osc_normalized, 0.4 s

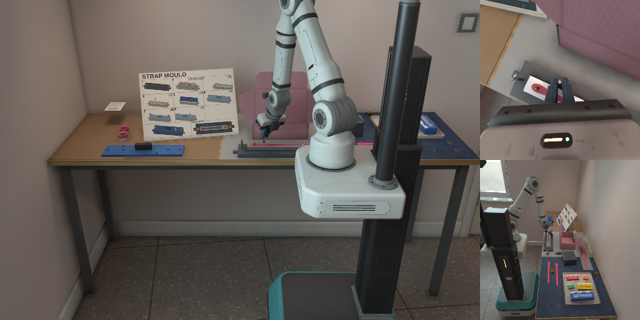R 272 -372 67, 24 -43 -87, -87 -50 1, 8. Base. Camera 316 1377 839, 3 -89 -45, -100 -3 -1

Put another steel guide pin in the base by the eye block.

[0.001, -0.001, -0.035, 0.000, 0.000, 0.000, 1.00, 0.000, 0.000, 0.000]
